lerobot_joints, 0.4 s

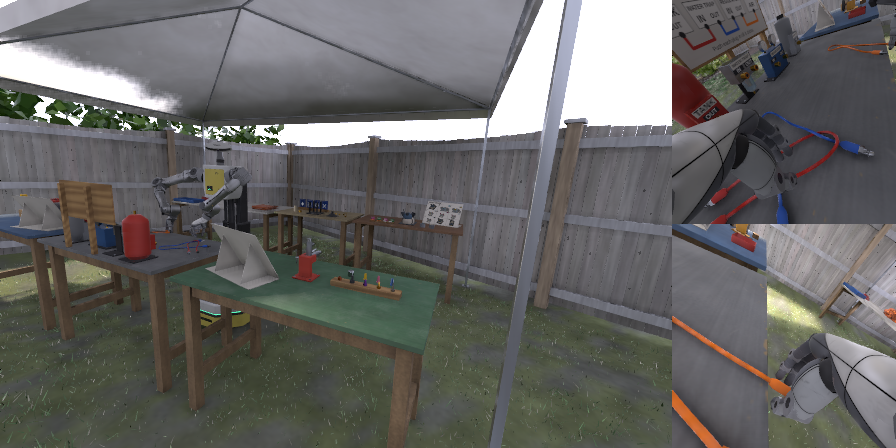R joints 26 75 -78 125 -139 96 7, 246 -440 4, 12 -4 -99, -43 -90 -1, 26, tips 15 30 134, 25 72 136, 7 71 135, -11 43 71. L joints 76 66 -110 116 -132 15 -128, 439 169 86, -16 -13 -98, -71 71 2, 24, tips 15 -31 134, 26 -71 136, 7 -71 135, -11 -43 71. Torso joints 835. Base. Camera 1855 1883 586, -90 -40 -19, -41 91 4
{"right_j1.pos": 26.4, "right_j2.pos": 74.8, "right_j3.pos": -77.6, "right_j4.pos": 124.5, "right_j5.pos": -139.1, "right_j6.pos": 95.5, "right_j7.pos": 6.9, "right_grip.pos": 25, "right_thumb_x.pos": 15.1, "right_thumb_y.pos": 29.9, "right_thumb_z.pos": 134.3, "right_index_x.pos": 25.2, "right_index_y.pos": 71.8, "right_index_z.pos": 135.6, "right_middle_x.pos": 6.8, "right_middle_y.pos": 71.4, "right_middle_z.pos": 135.1, "right_ring_x.pos": -10.5, "right_ring_y.pos": 43.4, "right_ring_z.pos": 71.2, "left_j1.pos": 75.6, "left_j2.pos": 66.0, "left_j3.pos": -110.2, "left_j4.pos": 116.1, "left_j5.pos": -132.3, "left_j6.pos": 14.9, "left_j7.pos": -128.4, "left_grip.pos": 23, "left_thumb_x.pos": 15.3, "left_thumb_y.pos": -30.8, "left_thumb_z.pos": 134.1, "left_index_x.pos": 25.6, "left_index_y.pos": -70.5, "left_index_z.pos": 135.6, "left_middle_x.pos": 6.8, "left_middle_y.pos": -71.0, "left_middle_z.pos": 135.2, "left_ring_x.pos": -10.7, "left_ring_y.pos": -43.2, "left_ring_z.pos": 71.2, "t1.pos": 834.5, "forward.pos": 0.0, "left.pos": 0.0, "turn_left.pos": 0.0}

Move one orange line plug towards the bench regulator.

{"right_j1.pos": 26.3, "right_j2.pos": 74.7, "right_j3.pos": -77.7, "right_j4.pos": 124.4, "right_j5.pos": -139.3, "right_j6.pos": 95.5, "right_j7.pos": 6.9, "right_grip.pos": 16, "right_thumb_x.pos": 16.1, "right_thumb_y.pos": 34.9, "right_thumb_z.pos": 134.3, "right_index_x.pos": 25.2, "right_index_y.pos": 66.8, "right_index_z.pos": 135.6, "right_middle_x.pos": 6.8, "right_middle_y.pos": 66.4, "right_middle_z.pos": 135.1, "right_ring_x.pos": -10.5, "right_ring_y.pos": 43.3, "right_ring_z.pos": 70.6, "left_j1.pos": 75.6, "left_j2.pos": 66.0, "left_j3.pos": -110.2, "left_j4.pos": 116.1, "left_j5.pos": -132.3, "left_j6.pos": 14.9, "left_j7.pos": -128.4, "left_grip.pos": 23, "left_thumb_x.pos": 15.5, "left_thumb_y.pos": -30.2, "left_thumb_z.pos": 134.3, "left_index_x.pos": 25.6, "left_index_y.pos": -70.5, "left_index_z.pos": 135.6, "left_middle_x.pos": 6.7, "left_middle_y.pos": -71.4, "left_middle_z.pos": 135.7, "left_ring_x.pos": -10.7, "left_ring_y.pos": -44.0, "left_ring_z.pos": 71.1, "t1.pos": 834.6, "forward.pos": 0.0, "left.pos": 0.0, "turn_left.pos": 0.0}
